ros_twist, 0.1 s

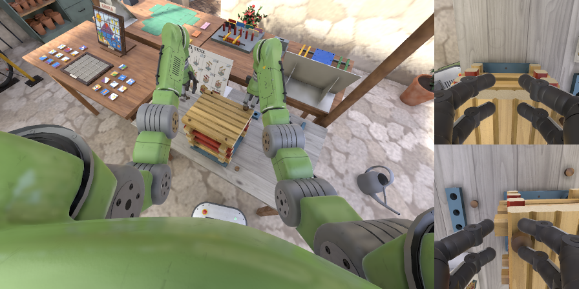R 631 -45 324, 0 1 -100, -94 33 0, 25, tips 18 -21 146, 18 20 146, -18 21 148, -18 -21 146. L 616 268 342, 0 1 -100, 94 -34 0, 24, tips 19 20 147, 18 -20 147, -18 -20 146, -18 21 147. Base. Camera 97 14 914, 43 9 -90, 20 -98 0

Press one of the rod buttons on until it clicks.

right_twist: {linear: {x: -0.037, y: 0.067, z: 0.008}, angular: {x: 0.00, y: 0.00, z: 0.00}}
right_gripper: {position: 0.025}
right_thumb: {thumb_x: 0.000, thumb_y: 0.000, thumb_z: 0.000}
right_index: {index_x: 0.000, index_y: 0.000, index_z: 0.000}
right_middle: {middle_x: 0.000, middle_y: 0.000, middle_z: 0.000}
right_ring: {ring_x: 0.000, ring_y: 0.000, ring_z: 0.000}
left_twist: {linear: {x: 0.000, y: 0.000, z: 0.000}, angular: {x: 0.00, y: 0.00, z: 0.00}}
left_gripper: {position: 0.025}
left_thumb: {thumb_x: 0.000, thumb_y: 0.000, thumb_z: 0.000}
left_index: {index_x: 0.000, index_y: 0.000, index_z: 0.000}
left_middle: {middle_x: 0.000, middle_y: 0.000, middle_z: 0.000}
left_ring: {ring_x: 0.000, ring_y: 0.000, ring_z: 0.000}
cmd_vel: {linear: {x: 0.000, y: 0.000}, angular: {z: 0.00}}
